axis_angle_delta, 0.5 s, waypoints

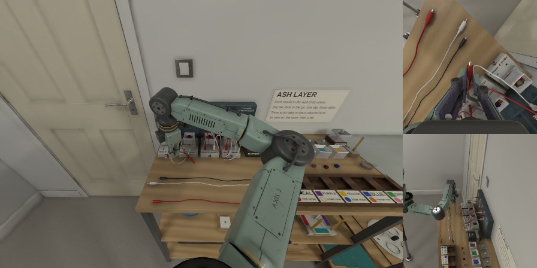R 674 131 926, 15 5 -99, 79 59 15, 10. Base. Camera 244 2 1338, 81 1 -59, 2 -100 0

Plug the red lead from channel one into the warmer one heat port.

position: 4.5 -1.4 0.3; rotation: -0.18 -0.74 0.65 37.5; gripper: 0.0
base: 0.0 0.0 0.0
